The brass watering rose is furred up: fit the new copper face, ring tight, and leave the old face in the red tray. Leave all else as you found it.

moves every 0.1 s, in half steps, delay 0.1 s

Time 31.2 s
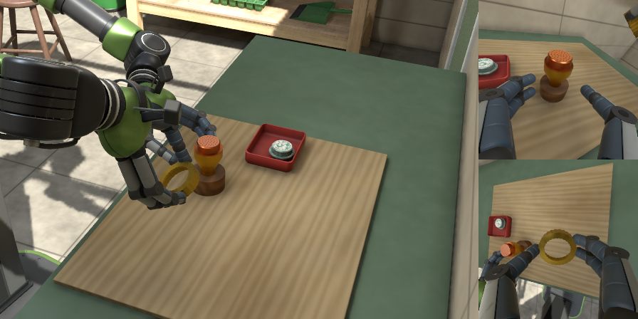C536 R485613401545588514482524405049t500464645i512530646m488531646e378570413 L485638447567530432433486427069t500544645i512458647m488457646e396573524

R522498611489494536500 L534520470482490497500i500505500
R523498612489494536500 L530512472t500495500i500505500m500505500
R522500611487490535500 L518506481t500495500i500505500m500505500
R522502611487486535500 Lt500495500i500505500m500500501
R519508607487476532500 Lt500495500i500505500
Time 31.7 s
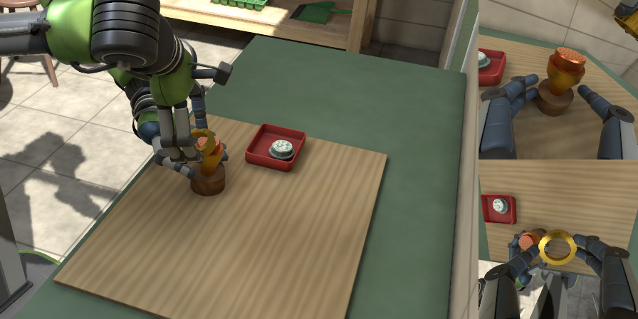C536 R489613422522597507482512402049t500464645i512530646m488531646e388567417 L491641442571522434437479425060t500539645i512462647m488461646e405574521

R519512597486464530500 L497498500501500498500t500495500i500505500
R513518575489454522500 L497498500500500500500t500495500i500505500
R508522550492448514500 Lt500495500i500505500
R503522527497450508500 Lt500495500i500505500
R499520512499454504500 L498498499501500498500t500495500i500505500
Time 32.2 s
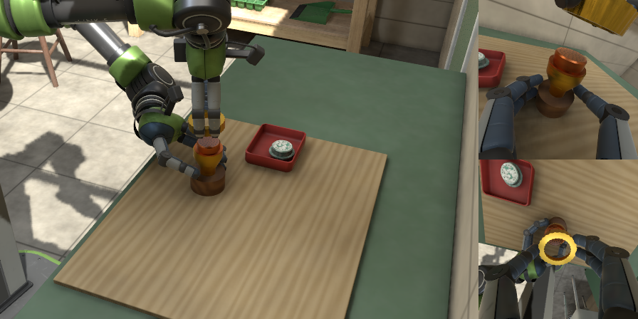C536 R493617441501600500510500400049t500464645i512530646m488531646e408557423 L491642442571522434437479425048t500531645i512470647m488460647e405574520

R498514503500464503500 Lt500495500i500505500
R497510500500474500500 L497498498500500500500t500495500i500505500
R497504500500484500500 Lt500495500i500505500
Lt500495500i500505500
Lt500495500i500505500
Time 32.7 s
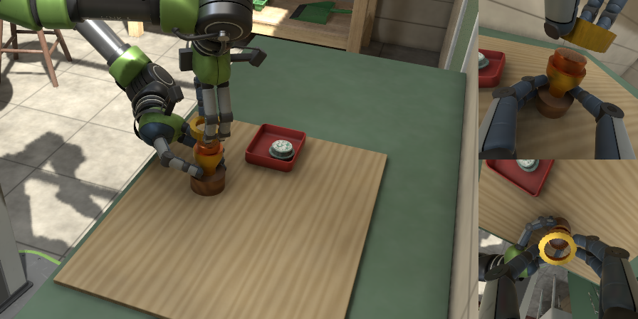C536 R493620442500600500531500405049t500464645i512530646m488531646e412553424 L491641442572522434437479425038t500523645i512477647m488460647e405574520

Lt500495500i500505500
Lt500499500i500501500
Lt500491497i500507498m500509499
Lt500483492i500514494m500516497
Lt500477488i500519492m500522495
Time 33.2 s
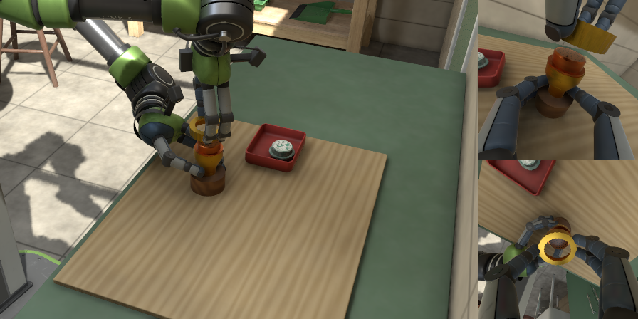C536 R493620442500600500532500405049t500464645i512530646m488531646e412553424 L491641442571522434437479425032t500520645i512479647m488461647e405574520

R497498498 Lt500479490
Lt500479491i500519493m500521496
hold
hold
R497508500496500499500
R499520502493500500500
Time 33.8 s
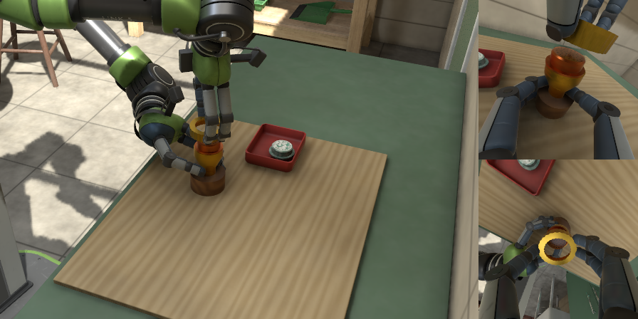C536 R493620441500600500532500405049t500464645i512530646m488531646e412553424 L491642442572523434437479425029t500518644i512481646m488462646e405574520

R498526503492500501500
R498524503492500501500
R498518503
R497516500
R497512500
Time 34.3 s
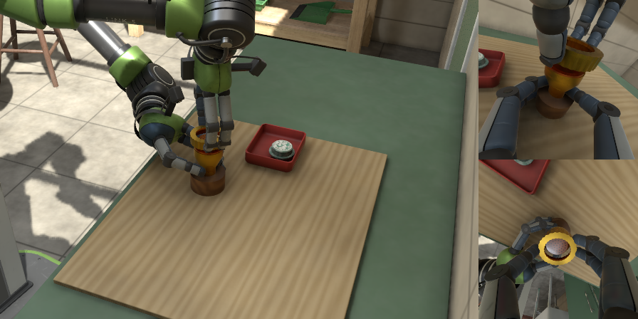C536 R493625442499600495532496405049t500464645i512530646m488531646e414552425 L491642442572523434437479425029t500518644i512481646m488462646e405574520

R497512498500502500500
R498508496500514500500
R499506494501528498500
R496502495500538497500
R491500496500540497500
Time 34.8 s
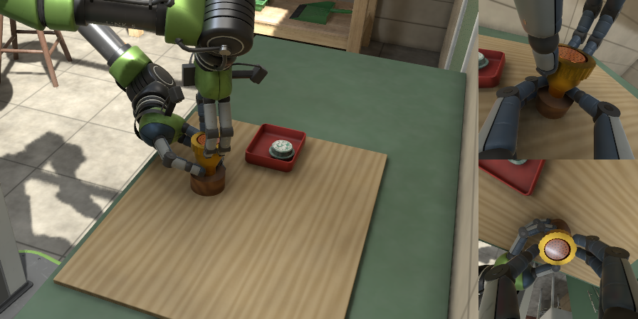C536 R493628442498600495523496403049t500464645i512530646m488531646e412553425 L491642442572523434437479425029t500518644i512481646m488462646e405574520

R491498499500542497500
R490500503500542497500
R494500505500542497500
R495500507501542498500
R499498504501542498500
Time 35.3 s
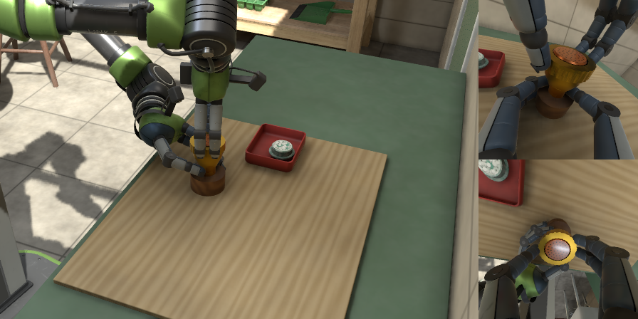C536 R493628442499600495493495400049t500464645i512530646m488532646e406558425 L491642442572523434437479425029t500518644i512481646m488462646e405574520

R502498501501542498500
R500498500500542497500
R498500496500542497500
R497500498500544497500
R494500498500544497500
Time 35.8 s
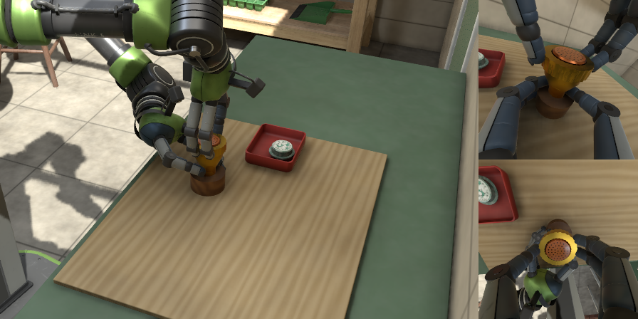C536 R493628441498600496463495407049t500465646i512530646m488532646e401561425 L491642442572523434437479425029t500518644i512481646m488462646e406574520

R494498501501546496500
R494498501501544496500
R494498501500532497500
hold
hold
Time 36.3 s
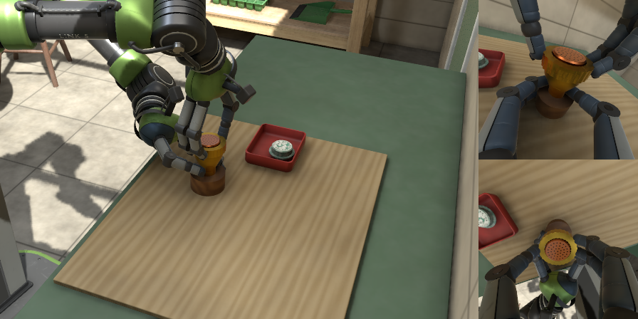C536 R493628441499600496439496421049t500465646i512530646m488532646e396564425 L491642442572523434437479425029t500518644i512481646m488462646e406574520

hold
hold
R498498499t500508499i500494499m500493499
R502498494498498499500t500499500i500499500m500499500
R518498471498490499500t500498500i500502500m500502500
R533496447498480499500t500498500i500503500m500503500 Lt500480492i500520492
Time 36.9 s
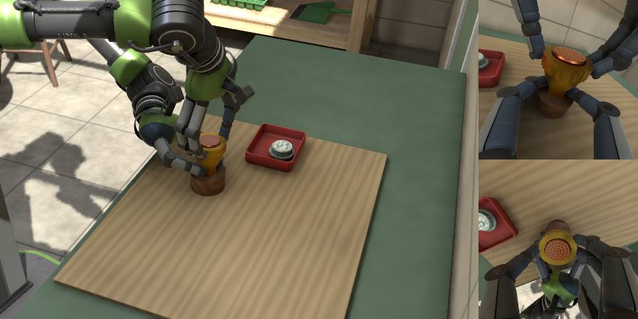C536 R493628441499600496438496422053t500462646i512531646m488533646e397563425 L491642442572523434437479425029t500518644i512481646m488462646e406574520

R527494421500474500500t500497500i500504500m500504500
R505494407500470500500t500496500i500508500m500506500
R469494409500470500500t500497500
R442494427500470500500t500499500
R424496465499470502500i500503500
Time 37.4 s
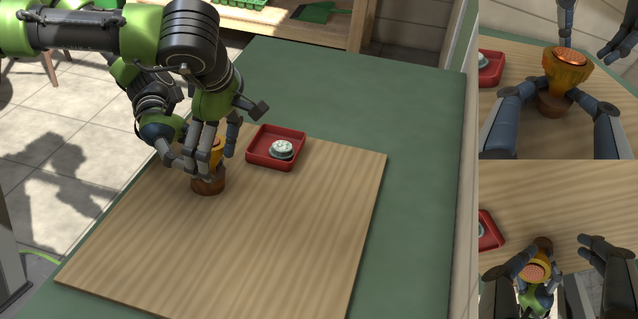C536 R495627425500600495453496412062t500459646i512538646m488538646e401561420 L491642442571523434437479425029t500518644i512481646m488462646e405574520

R422500506499470502500
R438502542500470503500
R460502563500470503500
R488502572500472503500
R511504574499474502500t500495500
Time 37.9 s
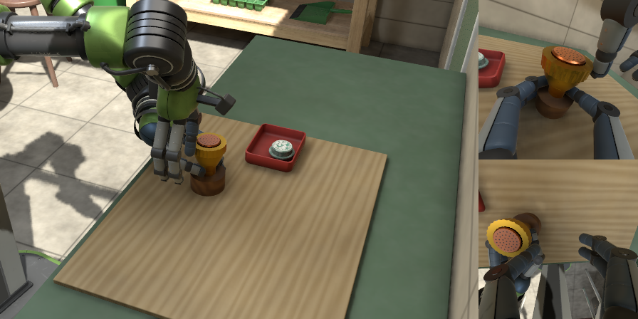C536 R482628430500600495475496403058t500464645i512540646m488539646e391566421 L491642442572523434437479425029t500518644i512480646m488462646e406574520

R535504564499482502500t500493500
R553500550t500492500
R566498525t500494500
R568498502
R559496476501502498500t500501500
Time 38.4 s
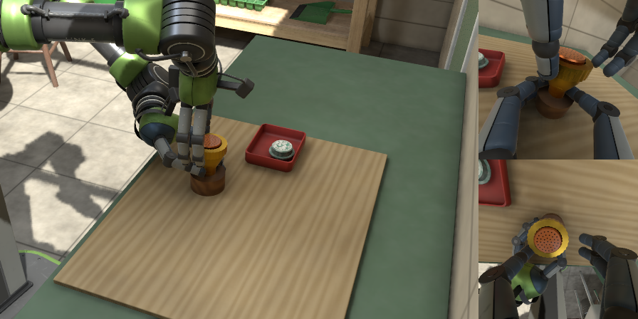C536 R490628439499600495484495401068t500454645i512540646m488539646e400562423 L491642442571523434437479425029t500518644i512481646m488462646e406574520

R547496455t500503500
R526494440t500505500
R506494430t500507500
R477496432t500509500
R451498441t500511500
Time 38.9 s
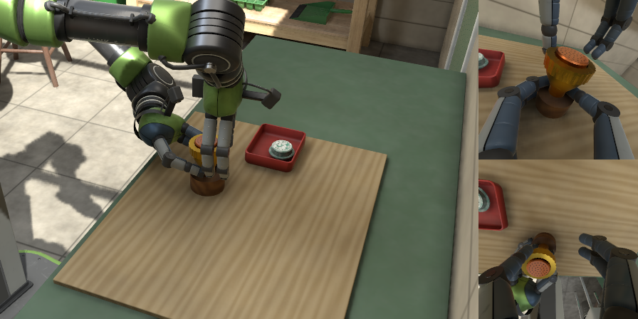C536 R498628428500600495483495402068t500454645i512540646m488539646e409556419 L491642442571523434437480425029t500519645i512482646m488462646e405574521

R430500464t500509500
R420500492
R429500523
R445504549t500497500
R470504567t500495500
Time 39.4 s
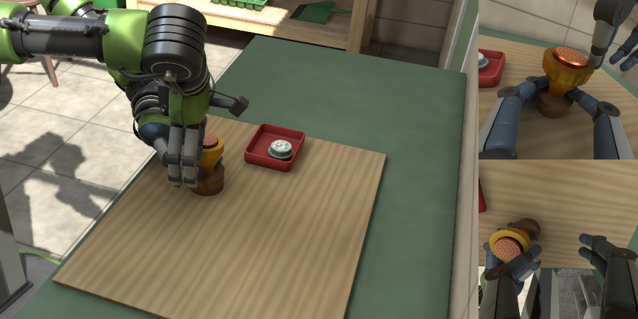C536 R484628426500600495483496402055t500467645i512540646m488539646e395564419 L491642442572523434437479425029t500518644i512482646m488463646e405574520

R493504571t500492501
R521504567t500489501
R547504555t500487502
R563502532t500489501
R567500509
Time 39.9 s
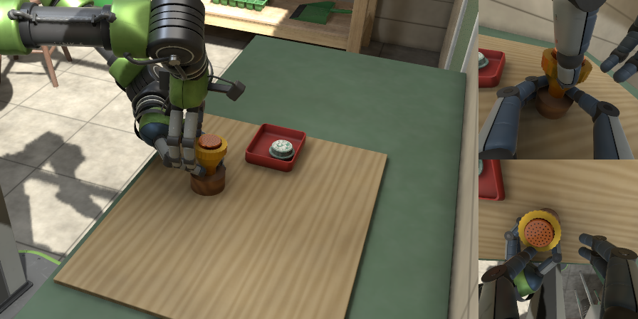C536 R487629438500600496484496401065t500457646i512540646m488539646e397563423 L491642442572523434437479425029t500518644i512481646m488462646e406574520

R560496481
R549494459t500501500
R529494442t500503500
R508494434t500506500 L496496499
R482496433500498500500t500509500
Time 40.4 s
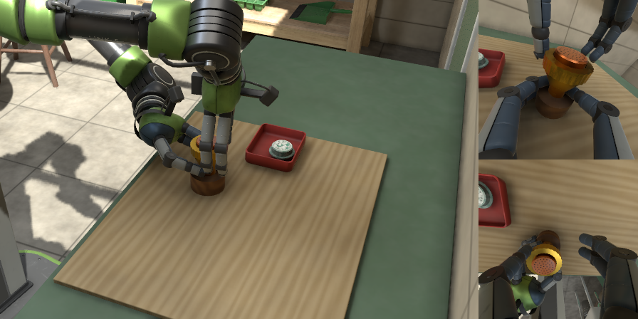C536 R498628433500600495483495402072t500450646i512540646m488539646e409556422 L491642442572523434437480425029t500518644i512482646m488462646e405574521

R458496438500494500500t500510499
R439500459499482502500t500509499
R432500486500470503500t500506499
R440502519500460503500t500501500
R456502545500456503500
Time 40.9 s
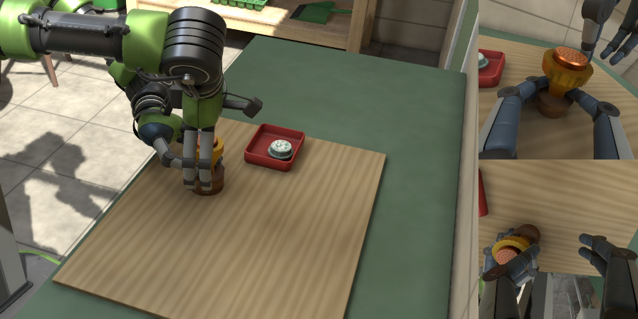C536 R489628424500600495496495400058t500465645i512540646m488539646e402560418 L491642442572523434437479425029t500518644i512482646m488462646e405574521

R479504564500454503500t500496501
R501504574499454504500t500492501
R528506579499454502500t500487502
R549506576499458502500t500496502i500496500m500496500 Lt500482492i500522491m500522496
R545502557500472500500t500504500i500495500m500495500
